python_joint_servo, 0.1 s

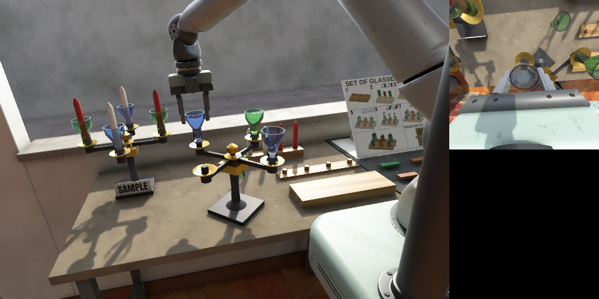R joints -30 34 15 82 -9 66 46, 482 373 262, -1 -1 -100, 0 -100 1, 55. Torso joints 470. Base. Camera -282 416 488, 91 -14 -40, -18 -98 -7
arm.servo_j([-0.527, 0.595, 0.260, 1.437, -0.157, 1.146, 0.811])
arm.gripper.move(0.055)
torso.move(0.470)
base.move(0.000, 0.000, 0.000)

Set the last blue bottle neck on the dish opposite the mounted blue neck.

arm.servo_j([-0.528, 0.595, 0.259, 1.450, -0.159, 1.128, 0.813])
arm.gripper.move(0.051)
